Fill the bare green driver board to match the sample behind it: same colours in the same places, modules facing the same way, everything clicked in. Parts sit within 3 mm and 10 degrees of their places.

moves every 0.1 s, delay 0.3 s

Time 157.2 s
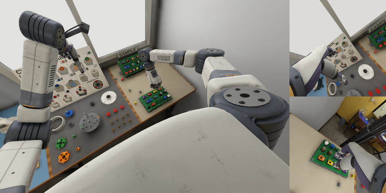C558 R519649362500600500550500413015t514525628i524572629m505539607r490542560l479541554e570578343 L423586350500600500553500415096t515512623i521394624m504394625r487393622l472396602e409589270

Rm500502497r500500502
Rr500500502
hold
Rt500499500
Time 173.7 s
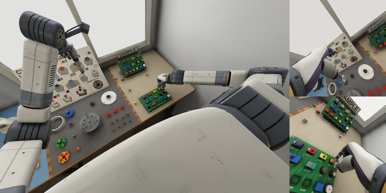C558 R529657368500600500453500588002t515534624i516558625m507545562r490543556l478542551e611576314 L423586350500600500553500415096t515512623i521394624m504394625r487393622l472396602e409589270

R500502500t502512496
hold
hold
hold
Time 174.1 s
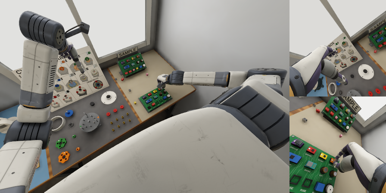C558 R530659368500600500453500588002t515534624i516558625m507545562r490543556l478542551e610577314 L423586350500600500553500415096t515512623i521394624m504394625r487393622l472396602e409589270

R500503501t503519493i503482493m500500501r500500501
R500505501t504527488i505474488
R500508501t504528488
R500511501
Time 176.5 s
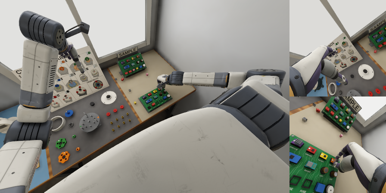C558 R529659368500600500453500588003t515533624i516557625m507545562r490543556l478542551e610578314 L423586350500600500553500415096t515512623i521394624m504394625r487393622l472396602e409589270

Rm500500501r500499501l500500501
R500496499i499502500m500499505r500498504l500498504
R500491499i499503500m500499504r500499503l500499503
R496485501m500499507r500499506l501498505
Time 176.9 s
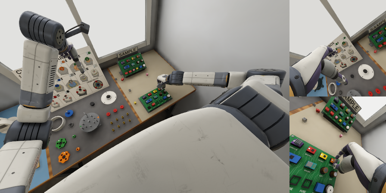C558 R529659368500600500453500588008t515529624i516560625m507545562r490543556l478542551e610578314 L423586350500600500553500415096t515512623i521394624m504394625r487393622l472396602e409589270

R489482503t500498500i500503500m500500503l500500503
R475483508500499500500l500500503
R460487512500498500500m500500502r500500502l500500502
R445493517500497500500r500500502
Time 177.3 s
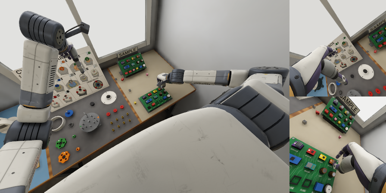C558 R528655369500600500453500588009t515529624i515564625m507544569r490541561l478540556e611576315 L423586350500600500553500415096t515512623i521394624m504394625r487393622l472396602e409589270

R436497519500497500500
R432500520500496500500m499500502r500500502l501500501
R432500520500496500500r500499501e438531522
R431499520500496500500m500500502e435523522
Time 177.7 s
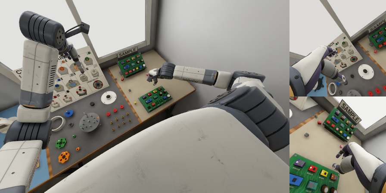C558 R515650373500600500452500587012t515528624i516565625m507544571r490541564l478540558e602586319 L423586350500600500553500415096t515512623i521394624m504394625r487393622l472396602e409589270

R432499520501497500500m500500502l500499501e434516519
R432500520501497500500
R432501520501497500500
R433503520501496500500
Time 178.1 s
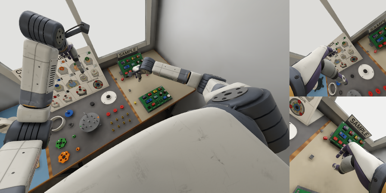C558 R488650381500600499447501585012t515528624i516566625m506543572r490540566l479540559e577599327 L423586350500600500553500415096t515512623i521394624m504394625r487393622l472396602e409589270

R436506519501497501500
R445512517501497501500
R458517513
R476518508501499500500
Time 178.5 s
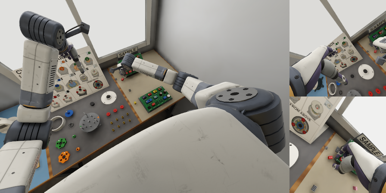C558 R457651390501600500442501582012t515528624i516566625m506543574r490540566l479539560e550602333 L423586350500600500553500415096t515512623i521394624m504394625r487393622l472396602e409589270

R489515504
R498509502
hold
hold
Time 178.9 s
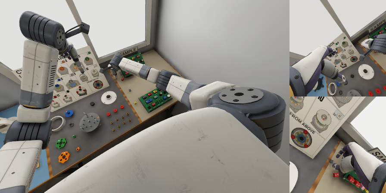C558 R442657394501600500440500580012t515528624i516566625m506543574r490540566l479539560e529599333 L423586350500600500553500415096t515512623i521394624m504394625r487393622l472396602e409589270

hold
hold
R500509501
R500518501
R499520500499501500500
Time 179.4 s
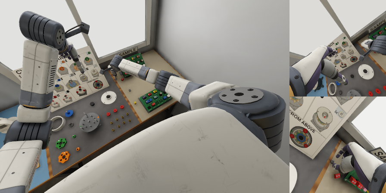C558 R442658395500600500440500580012t515528624i516566625m506543574r490540566l479539560e527600332 L423586350500600500553500415096t515512623i521394624m504394625r487393622l472396602e409589270

R499515499
R500508500
R501504500t500505500i499497500
R500501500
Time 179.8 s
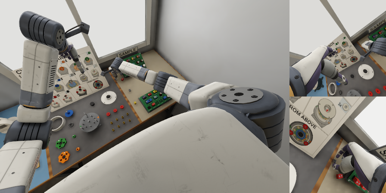C558 R442664395500600500440500580012t515528624i516566625m506543574r490540566l479539560e525600331 L423586350500600500553500415096t515512623i521394624m504394625r487393622l472396602e409589270

Ri500497500
Rt500504500i500497500
Rt500504500i500497500
Rt500504500i500497500
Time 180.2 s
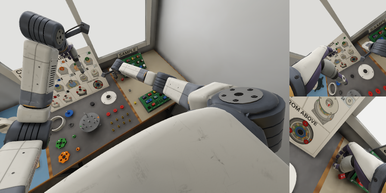C558 R442666395500600500441500581008t515531624i515564625m506543574r490540566l479539560e524601330 L423586350500600500553500415096t515512623i521394624m504394625r487393622l472396602e409589270

Rt500499500
Rt501504499i501496499l500500499
Rt501509497i501492497m500500497r500500498l501500498
Rt502513495i502489496r500500497l501500497
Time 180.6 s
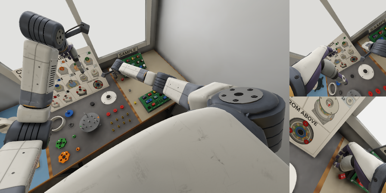C558 R442666395500600500441500581003t515534625i515561625m506543574r490540566l479539560e524601330 L423586350500600500553500415096t515512623i521394624m504394625r487393622l472396602e409589270

R500499500t501512496m500500497r500500497
R500492500m500500497r500500497l501500497
R501484500m500500497r500500497
R504473498m500500497r500500497l501501498
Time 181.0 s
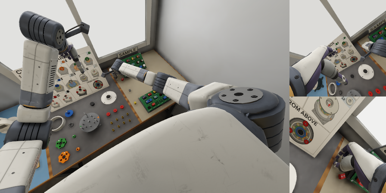C558 R442666395500600500441500581001t515536624i516560625m506544572r490540564l479539558e524601330 L423586350500600500553500415096t515512623i521394624m504394625r487393622l472396602e409589270

R510468495m500500497r500500497l500500498e524498509
R523469487e539502507
R537477479500501500500m500500497r500501497l500500498e552507502
R551487471500502500500e563510495
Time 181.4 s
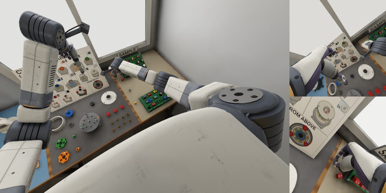C558 R442660394500600500441500581001t515536624i516560625m506544568r490540561l480539555e527600332 L423586350500600500553500415096t515512623i521394624m504394625r487393622l472396602e409589270

R560496466m500500497l500501499e569509490
R563501464499502500500e570505486
R563501464499502500500m500501498r499501499l500501499
R562501465499502499500
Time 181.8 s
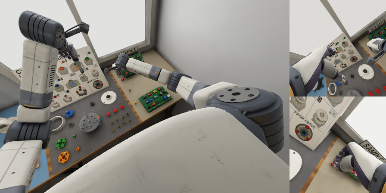C558 R452650389500600501442499581001t515536624i516560625m506544565r491540558l479539553e546602333 L423586350500600500553500415096t515512623i521394624m504394625r487393622l472396602e409589270

R563502464499502499500
R563503464r500502499l500501499
R562506465499502500500
R552511470
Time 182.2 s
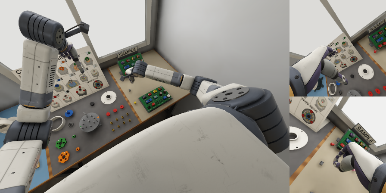C558 R477650375499600501444499583001t515536624i516560625m506544563r490541557l479540552e573603326 L423586350500600500553500415096t515512623i521394624m504394625r487393622l472396602e409589270

R540515477
R524514487e520484492
R512512494
R504507498
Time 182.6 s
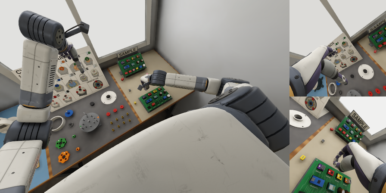C558 R503652359500600500446499584001t515536624i516560625m506545562r490543556l478541550e597594317 L423586350500600500553500415096t515512623i521394624m504394625r487393622l472396602e409589270

hold
hold
R500500500500501500500
hold
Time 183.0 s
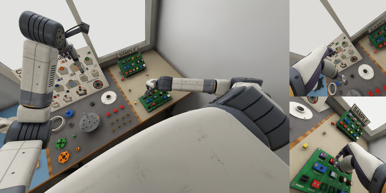C558 R510656356500600500446500584001t515536624i516560625m506545562r490543556l478541550e603590314 L423586350500600500553500415096t515512623i521394624m504394625r487393622l472396602e409589270

hold
R500501501500503500500
R500502501500507500500
R500503500
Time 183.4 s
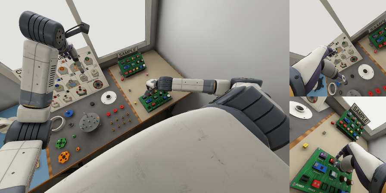C558 R510657356500600500447500585001t515536624i516560625m506545562r490543556l478541550e603590314 L423586350500600500553500415096t515512623i521394624m504394625r487393622l472396602e409589270

R500504500
hold
R500503500
hold
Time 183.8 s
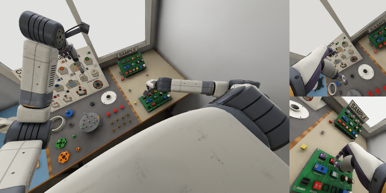C558 R510658356500600500452500588001t515536624i516560625m506545562r490543556l478541550e602592314 L423586350500600500553500415096t515512623i521394624m504394625r487393622l472396602e409589270

R500502500
hold
hold
Rt502512497
